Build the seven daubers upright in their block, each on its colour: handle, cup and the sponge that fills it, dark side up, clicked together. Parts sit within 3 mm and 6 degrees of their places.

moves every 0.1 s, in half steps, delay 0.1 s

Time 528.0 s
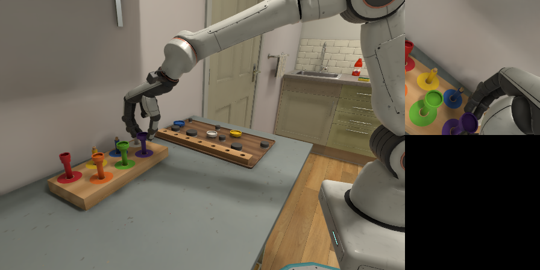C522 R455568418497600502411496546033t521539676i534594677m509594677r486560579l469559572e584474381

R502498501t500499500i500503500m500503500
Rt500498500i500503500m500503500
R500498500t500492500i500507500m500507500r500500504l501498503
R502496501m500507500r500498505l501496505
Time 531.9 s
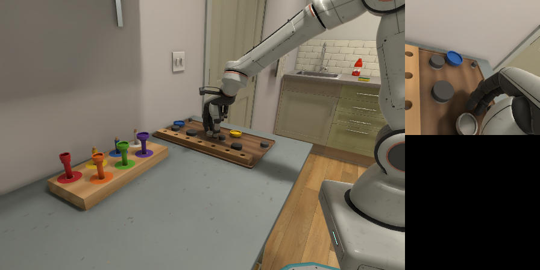C522 R513587475499600503470497595052t521530676i534603678m509604677r486557593l470556584e598470389

hold
hold
R500500500t500504500i500496500m500495500
R500502500t500510500i500490500m500490500
Rt500511500i500490500m500489500
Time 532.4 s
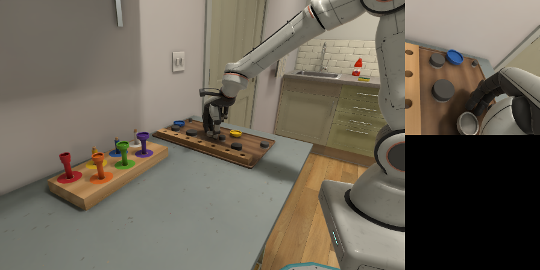C522 R513588475499600503470496595050t521531676i534602677m509603677r486557593l470556584e598470390

Rt500505500i500495500m500495500
Ri499501500m500501499r500500499l501500499
Rt501509498i499499499m500498498r500500496l501501496
Rt502513497i499496499m500496498
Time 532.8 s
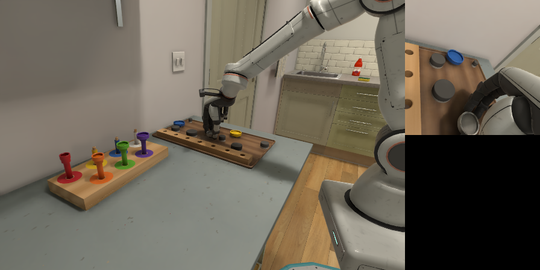C522 R513589475499600503470496595039t521535677i534596678m509596678r486557593l470556584e598470390

R501496498t501511497r500500496l501501496
R495482494t501513497i499492498m500492498r500500496l501501497
R483466489r500500496l501501497
R459452478501496498500r499501496l500501497
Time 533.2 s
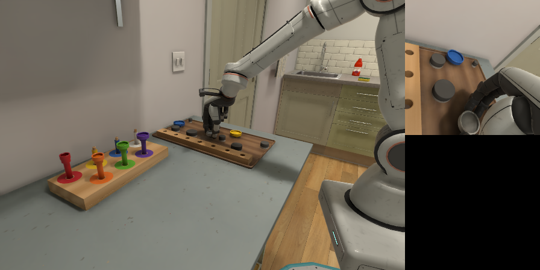C522 R513587474499600503470497595038t522538676i534597678m509597677r486557588l470557579e598470389

R436448465500492500500r499501496l500500497
R420448456500490500500i499493499r500501496l500501497
R416452452498488499500
R410458450498484499500r500501497l500501497
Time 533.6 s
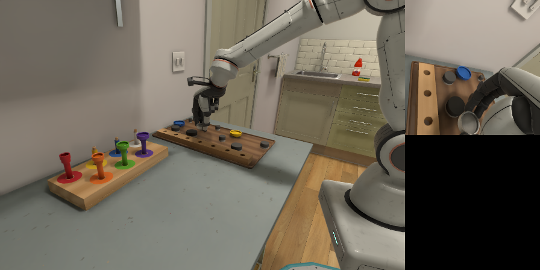C522 R500577468499600504466496594037t521537676i534596678m509596677r486558583l470558575e597470387

R408462449499482502500
R408468449499482502500r499502498l500501498
R410470450499482502500
R407474450500482503500
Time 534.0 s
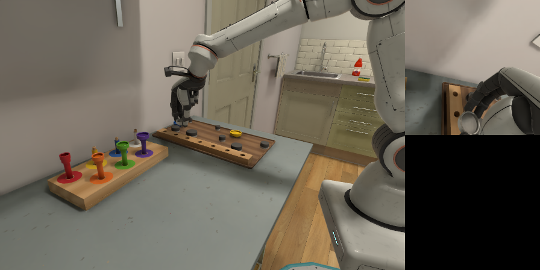C522 R480569456499600503454497589037t521537676i534596678m509596677r486559580l469559572e589472386

R405478449500484503500
R408482449499484502500
R410486450499486502500
R420490456500488503500
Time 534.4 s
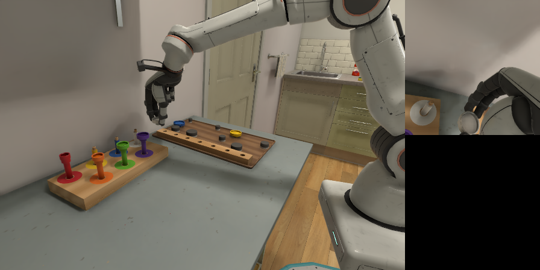C522 R459564445499600503444497583037t521537676i534596678m509596677r486560580l469560572e578478386

R436496465500492503500
R457498477
R475502486500498503500
R491500495
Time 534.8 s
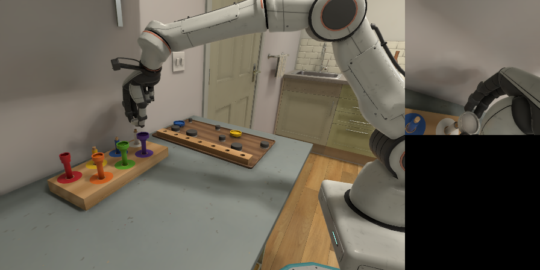C522 R445563437499600503439497579037t521537676i534596678m509596677r486560580l469560572e569484385

R500500500
hold
R502498501499500502500
hold
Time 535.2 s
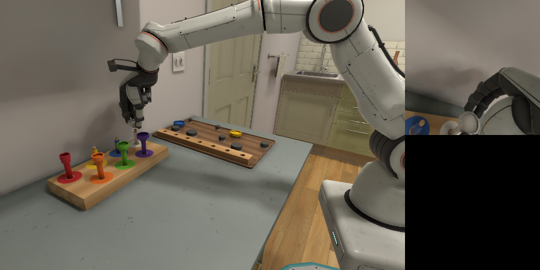C522 R443564436498600503438496579037t521537676i534596678m509596677r486560580l469560572e568485385

hold
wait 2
R504498501
hold
hold
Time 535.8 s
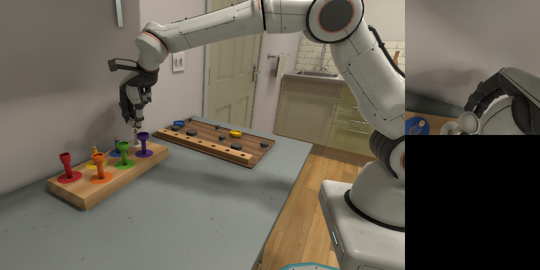C522 R443564436498600503438496579037t521537676i534596678m509596677r486560580l469560572e568485385

hold
R502502501
R500508503
R500514503
R502514501
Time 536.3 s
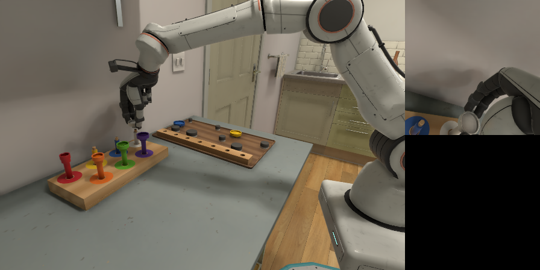C522 R443565436498600503438496579037t521537676i534596678m509596677r486560580l469560572e568485385

R503514500
R503514500
R503510500
hold
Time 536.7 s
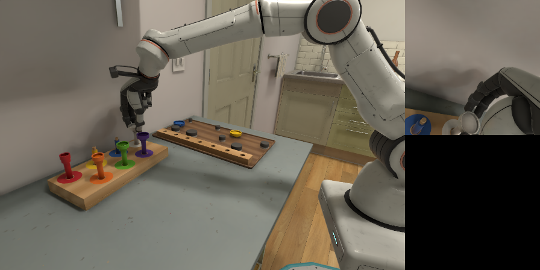C522 R443568436498600503438496579037t521537676i534596678m509596677r486560580l469560572e567485385

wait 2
R503498500t500506499i500496499m500497499
Rt499500500i500499500m500499500
R502498501t500499500i500501500m500501500
Rt500499500i500502500m500502500
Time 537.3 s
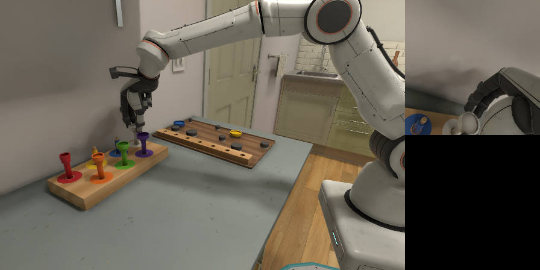C522 R443568436498600503438496579039t521536676i534596678m509596678r486560580l469560572e567485385

R502498501t500499500i500503500m500503500
Rt500498500i500503500m500503500
Rt500492500i500508500m500508500r500499502l501498504
R503496502r500497509l500498504
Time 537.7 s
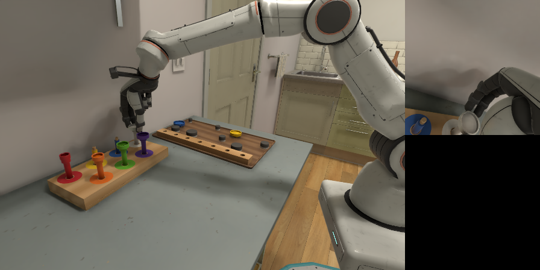C522 R443568437498600503438496579044t521534676i534600678m509600678r486560580l469560572e567486385

R514492511l501497508
R530488523500498500500r500499504l500499505
R555488540r500500503l500500505
R573492552500498500500r500500503l500500502
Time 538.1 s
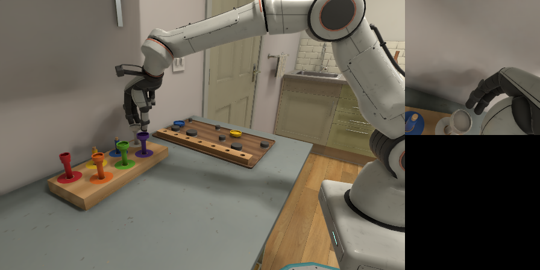C522 R447567440498600503438496578057t521527676i534606678m509606678r486557588l469557580e569484386

R589498559500496500500l501500502
R593502560500496500500r500500503l501500502
R595504557500496500500r500500503l501500502
R595504554498496499500l500499502
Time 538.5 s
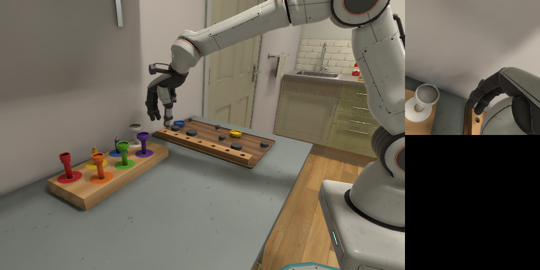C522 R466567453497600503435496576058t521527676i534606678m509606678r486557592l469557583e582476388

R597508551498494499500
R597510548500494500500l501499501
R602512544501496498500
R602512541500496497500l501500500
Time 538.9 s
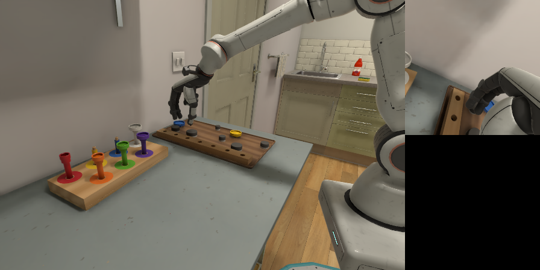C522 R487570464497600503432496573058t521527676i534606678m509606678r486557594l470556585e594471389

R603514537498494499500
R604516536500494500500
R604518533501496498500
R605520528500496497500
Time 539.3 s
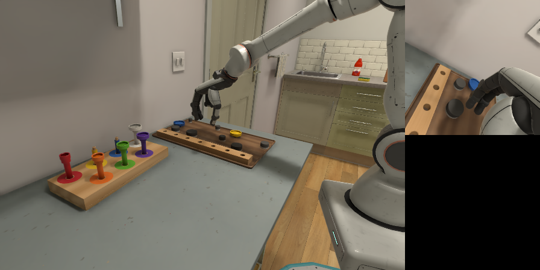C522 R509573472497600503429496570058t521527676i534606678m509606678r486557594l470556584e605468387

R603522524500496497500
R600524522501496498500
R587524515
R570520511498498499500
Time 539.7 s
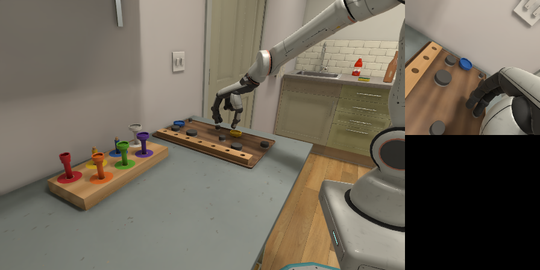C522 R530578478497600503427496568058t521527676i534606678m509606678r486557594l470556584e612466385

R548516507
R530514503
R514508501
hold
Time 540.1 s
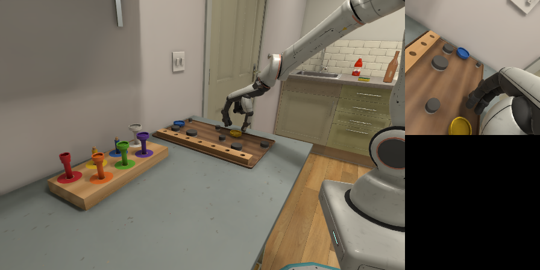C522 R540582479497600502427496568058t521527676i534606678m509606678r486557594l470556584e615465384

hold
hold
hold
hold
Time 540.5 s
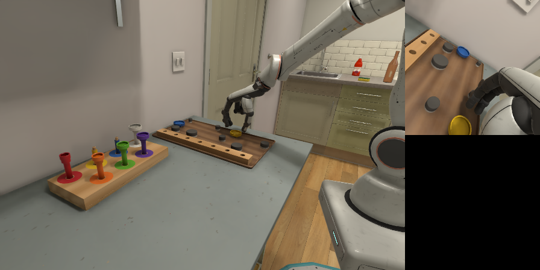C522 R540582480497600502427497568058t521527676i534606678m509606678r486557594l470556584e615466384

R500500497
hold
R500498497
hold
hold
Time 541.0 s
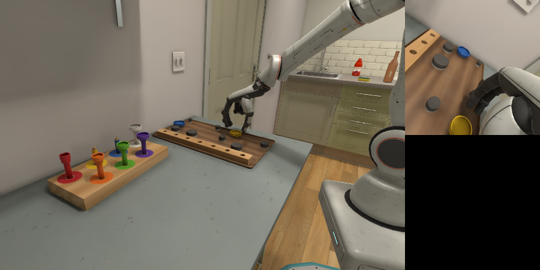C522 R539582479498600502427497568058t521527676i534606678m509606678r486557594l470556584e615465384

R501508496
R502518494
R501524496
R501522498
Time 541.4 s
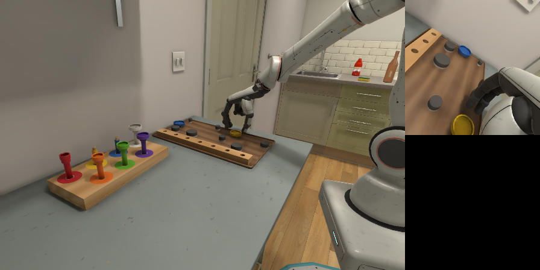C522 R540584478498600502427497568058t521527676i534606678m509606678r486557594l470556584e615466384

R501520498
R501512498
R500504500
hold
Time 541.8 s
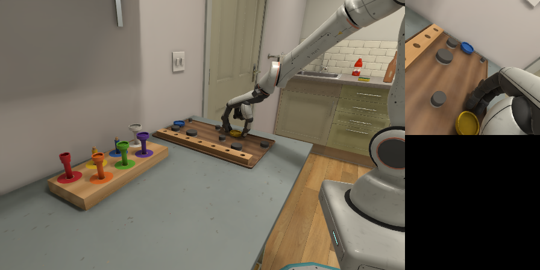C522 R540588478498600502427497568058t521527676i534606678m509606678r486557594l470556584e613466386

hold
R501500498
hold
hold
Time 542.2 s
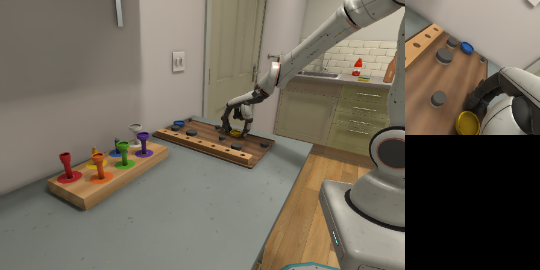C522 R540588479498600502427497568058t521527676i534606678m509606678r486557594l470556584e613466387

R501500498t500502500i500497500m500498500
R501502498t500508500i500492500m500492500
Rt500512500i500488500m500488500
Rt500511500i500489500m500489500
Rt501502500i499499500m500500499
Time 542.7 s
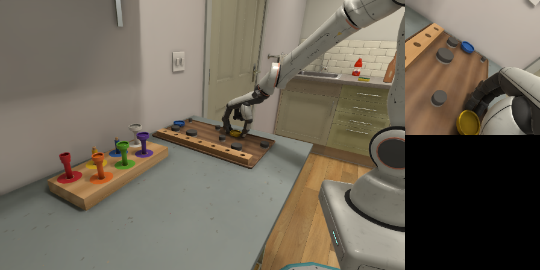C522 R540589478497600502427497568045t521533677i534599678m509600678r486557594l470556584e613466387

Rt501508498i499499499m500499498r500501496l500500497
Rt502514496i499496498m500497497r500500496l501500496
R498496499i499494498r500500496
R495482496t501514497i499491498m500492498r500500496l501501496
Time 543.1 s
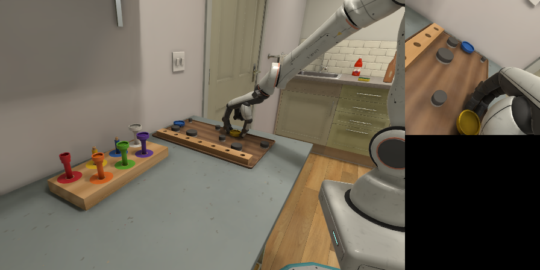C522 R540589478497600502427497568043t521535676i534599678m509599677r486558591l470556582e613466387

R487466490r500500496
R467454477500496500500r500501496l501501497
R445448463r500501496l500501497
R431450452500494500500
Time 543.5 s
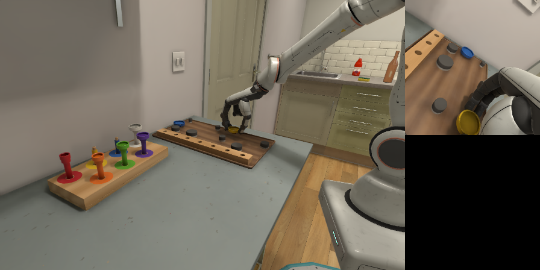C522 R536583476497600502426497567042t521535676i534598678m509598677r486557586l470557578e614465383

R422454447500494500500r499501496l500501497
R419462444500494500500
R416464442500492500500m499494499r499501497l500501497
R416468442499490502500
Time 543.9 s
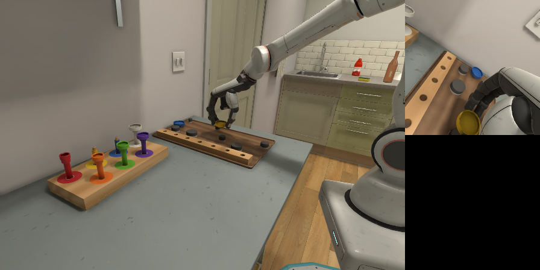C522 R520573465498600503423497564042t521535676i534598678m509598677r486558582l470558574e615465379

R416470442499490502500r500502498l500501498
R416474442499490502500
R414476441499490502500
R416478442499488502500
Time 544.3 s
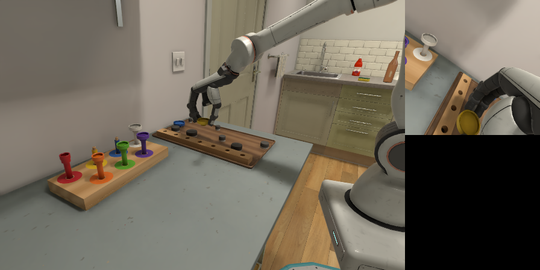C522 R502567452498600503419497558042t521535676i534598678m508598678r486560580l469559572e611465380

R414478441499488502500
R414482441498488503500
R416484442498490503500
R416484442500490503500
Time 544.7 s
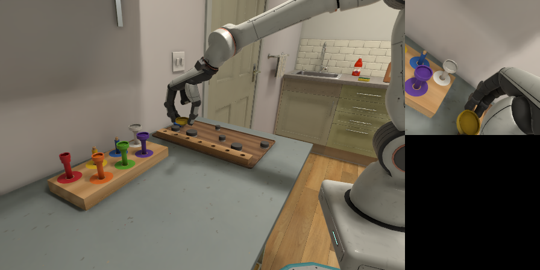C522 R483562439498600502414497551042t521535676i534598678m508598678r486560580l469559572e603467381

R416486442500488503500
R416488442499488502500
R416490442499490502500
R414490441499490504500
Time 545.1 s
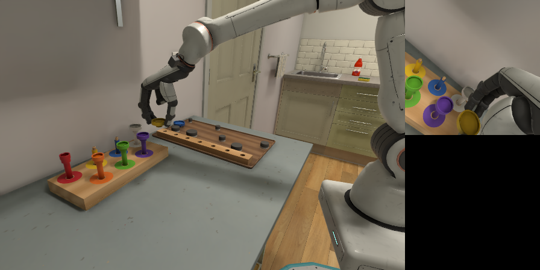C522 R464560426498600502410498544042t521535676i534598678m508598678r486560580l469559572e591471382

R416494442499490504500t500514497r500501499
R416496442499490502500
R414498441499490502500
R417504443500492503500
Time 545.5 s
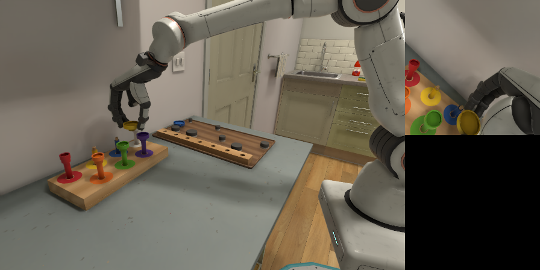C522 R445558413498600502407498537042t521535676i534598678m508598678r486561579l469559572e578477381

R422508447499494504500
R434514454499496504500
R450516466500496503500
R469518481
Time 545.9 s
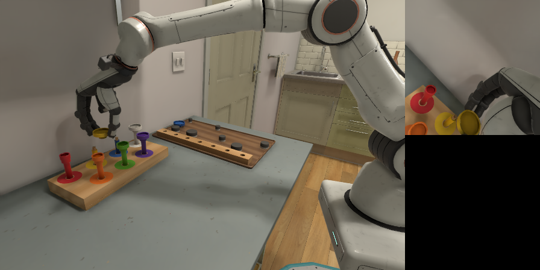C522 R428561401498600502406497533042t520535676i534598678m508598678r486561579l469559572e564487379

R485516491
R496510499
R502502501499500502500
hold
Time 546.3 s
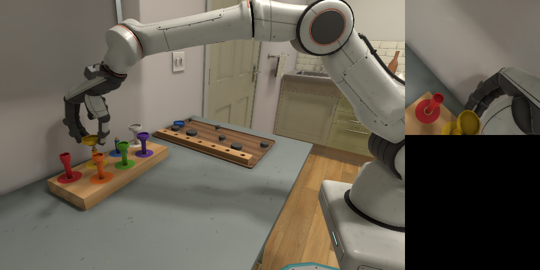C522 R423564398497600502405497532042t520535676i534598678m508598678r486561579l469559572e560491378

R503496502499500502500
hold
hold
hold
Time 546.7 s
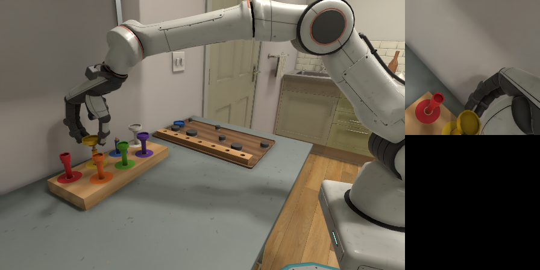C522 R423564398497600501405497532042t520535676i534598678m508598678r486561579l469559572e560490378

hold
R503498502
R505496504
hold
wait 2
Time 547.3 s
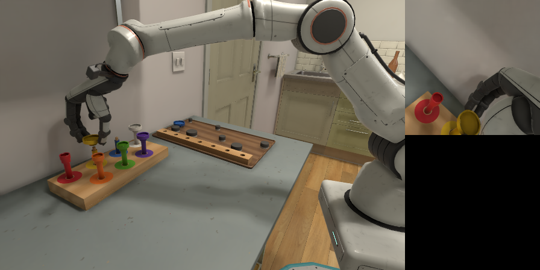C522 R423564399497600501405496532042t520535676i534598678m508598678r486561579l469559572e561490379

R502504504
R501508506
R501512506
R503514502
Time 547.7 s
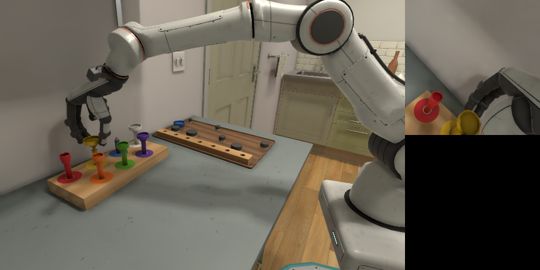C522 R423565399497600501405497532042t520535676i534598678m508598678r486561579l469559572e560491379

R504516501
R503514500
R502508501
hold
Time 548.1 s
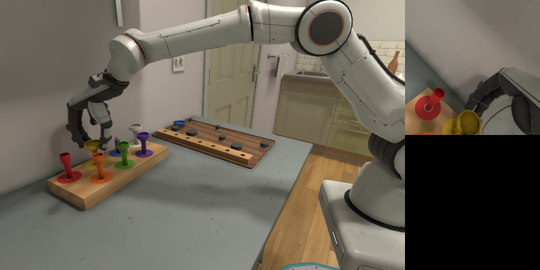C522 R423569399497600501405496532042t520535676i534598678m508598678r486561579l469559572e560491379

hold
R503500500t501507499i499496499m500496499
R503498500t500499500i500500501m500499500
R502498501i500501500m500501500
R502498501t500499500i500502500m500502500
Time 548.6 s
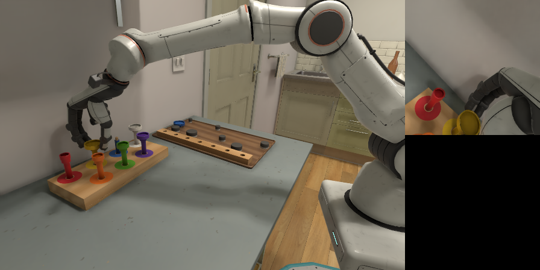C522 R423568399497600501405496532044t520533676i534599678m508599678r486561579l469559572e560491379

R502498501t500499500i500502500m500503500
Rt500498500i500503500m500503500
R502498501t500494500i500505500m500506500r500498505l501498505
R502494501t501495500l500498504
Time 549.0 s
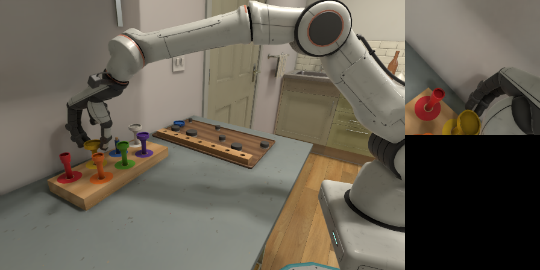C522 R423569399497600501405497532049t520532676i534602678m508602678r486561579l469559572e560491379

R504478505i500503500r500497509l501497508
R509462515r500499506l500499505
R525452540500498500500
R541454565500496500500r500500503l501500502
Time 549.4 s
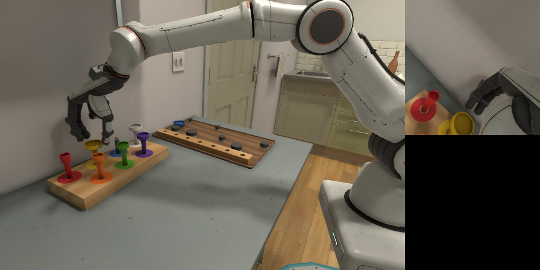C522 R424563402497600501405496532057t521527676i534606678m508606678r486558588l469556580e561490379

R552464586500494500500r500500503l501500502
R556480594499492502500l501500502
R558496598499492502500r500500503l500500503
R558504598500490500500
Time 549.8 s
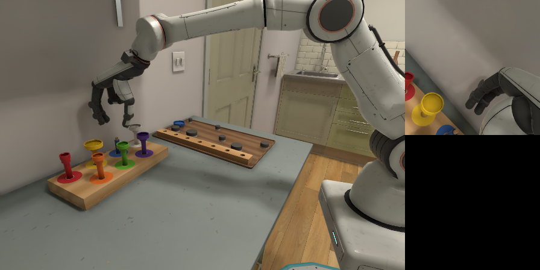C522 R435558420496600501404496527057t521527676i534606678m508606678r486558591l470556582e568485385

R559510597502490501500r500499502
R557514595500490503500l501499501
R557518595500490500500
R557522595500490500500
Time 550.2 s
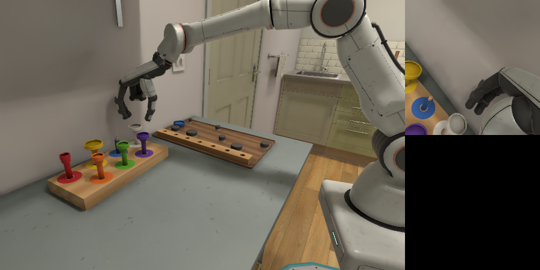C522 R446560442494600501402494519057t521527676i534606678m508606678r486557594l470555585e575482393

R559528594502490501500
R557530593502490501500
R554534590500492500500
R554538590500492500500
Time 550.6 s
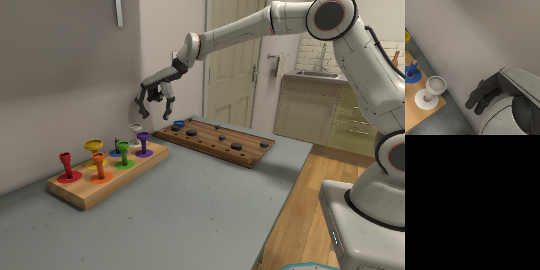C522 R458567462493600501401493511057t521527676i534606678m508606678r486557594l470555585e578483402

R554540587500492500500
R552542583500494500500
R543540572500496500500
R535536555
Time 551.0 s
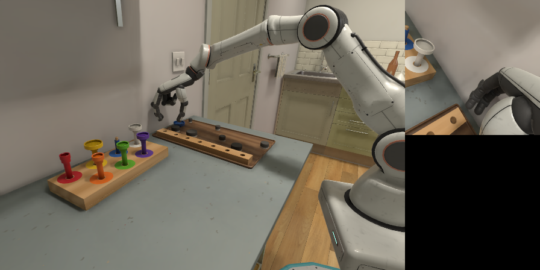C522 R469576481493600500400493506057t521527676i534606678m508606678r486557594l470555585e578489413

R523528536502498501500
R514520521
R507508508501500498500
hold
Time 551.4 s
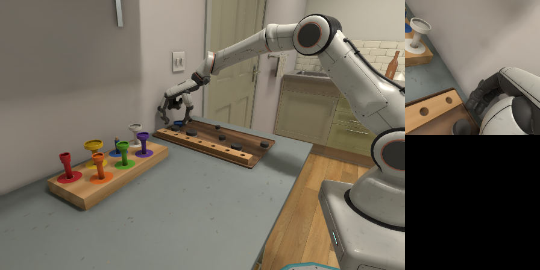C522 R473582489493600500400493504057t521527676i534606678m508606678r486557594l470555585e578493419

hold
hold
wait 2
R501498496
R499498494
